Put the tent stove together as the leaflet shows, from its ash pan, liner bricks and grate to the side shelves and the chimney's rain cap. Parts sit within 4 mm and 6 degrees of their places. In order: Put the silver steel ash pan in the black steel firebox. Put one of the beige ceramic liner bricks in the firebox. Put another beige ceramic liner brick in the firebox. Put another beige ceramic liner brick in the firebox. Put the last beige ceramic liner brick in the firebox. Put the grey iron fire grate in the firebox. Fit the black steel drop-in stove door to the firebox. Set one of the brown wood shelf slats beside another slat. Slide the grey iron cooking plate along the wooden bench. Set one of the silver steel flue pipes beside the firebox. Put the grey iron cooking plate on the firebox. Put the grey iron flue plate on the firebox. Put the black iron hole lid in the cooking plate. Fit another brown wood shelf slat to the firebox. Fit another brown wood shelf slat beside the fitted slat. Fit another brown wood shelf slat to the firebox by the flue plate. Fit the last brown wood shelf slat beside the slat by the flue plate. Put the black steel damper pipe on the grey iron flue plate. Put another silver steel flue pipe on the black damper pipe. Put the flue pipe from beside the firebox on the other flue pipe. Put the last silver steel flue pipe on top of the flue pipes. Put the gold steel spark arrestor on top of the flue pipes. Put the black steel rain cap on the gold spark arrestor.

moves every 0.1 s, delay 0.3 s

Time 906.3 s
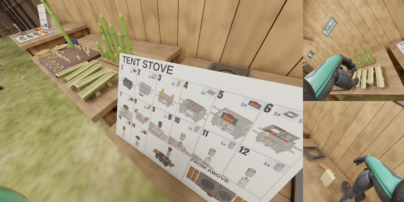C546 R625518263514588544528453584096t516487623i524606624m506606626r490540566l479539559e586506146 L391501310515588544472547416020t515470624i524436625m506435625r490459566l479461560e372552258 E520523

B482437443
B481437442
B481436441
B482437441
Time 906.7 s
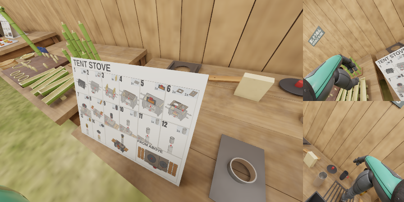C546 R625518263514588544528453584096t516487623i524606624m506606626r490540566l479539559e585506147 L391501310515589544472547416020t515470624i524436625m506435625r490459566l479461560e371552258 E520523

B482437443
B483439444
B484442447
B485446450
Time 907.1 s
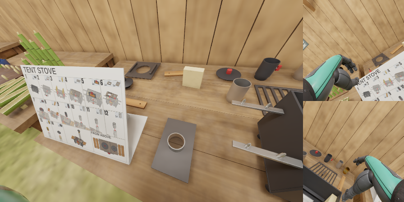C546 R625518263514588545528453584096t516487623i524606624m506606626r490540566l479539559e585506147 L391501310515588544472547416020t515470624i524436625m506435625r490459566l479461560e371552258 E520523

B485449453
B487453457
B489458462
B491463467
